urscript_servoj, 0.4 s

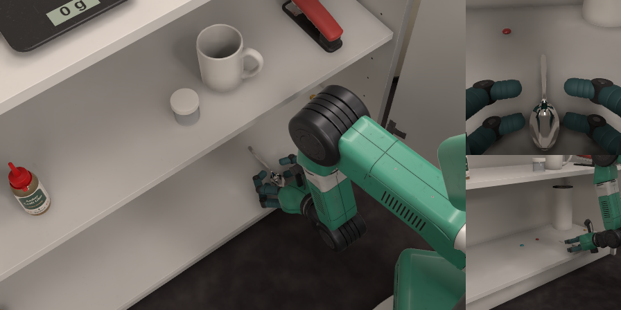R joints -56 78 120 11 -83 94, 408 430 118, 66 62 -43, 69 -72 0, 36, tips 18 -26 130, 18 26 131, -18 27 130, -18 -26 131. Torso joints 191. Camera -289 336 1359, 50 13 -85, 17 -98 -5
servoj([-0.9791, 1.3656, 2.0976, 0.1985, -1.4457, 1.6372])
rq_move(182)
set_thumb([0.018, -0.026, 0.130])
set_index([0.018, 0.026, 0.131])
set_middle([-0.018, 0.027, 0.130])
set_ring([-0.018, -0.026, 0.131])
set_torso([0.191])

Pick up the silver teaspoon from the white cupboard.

rq_move(195)
set_thumb([0.018, -0.023, 0.131])
set_index([0.018, 0.022, 0.130])
set_middle([-0.018, 0.022, 0.130])
set_ring([-0.018, -0.022, 0.130])
